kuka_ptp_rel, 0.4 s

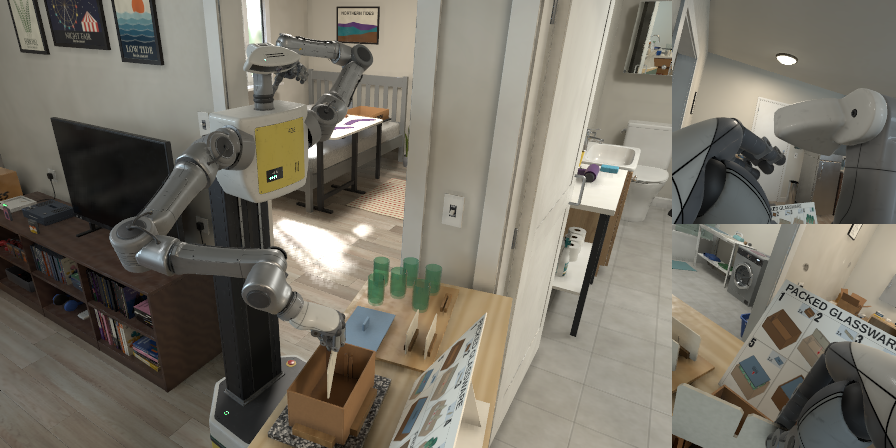R joints 27 68 -30 101 84 -45 0, 646 -382 200, 2 26 -97, 88 46 14, 0, tips 17 43 134, 18 55 136, 7 48 68, -11 47 60. L joints 54 120 74 139 -43 71 -53, 53 91 679, 36 -80 -48, -88 -11 -47, 104, tips 9 10 133, 25 -112 135, 6 -113 135, -11 -113 131. Torso joints 922. Camera 1196 -1059 904, -57 71 -41, 78 63 0

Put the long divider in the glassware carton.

R: PTP_REL {A1 -1.95, A2 -1.42, A3 -0.98, A4 0.33, A5 -6.38, A6 2.55, A7 5.81}
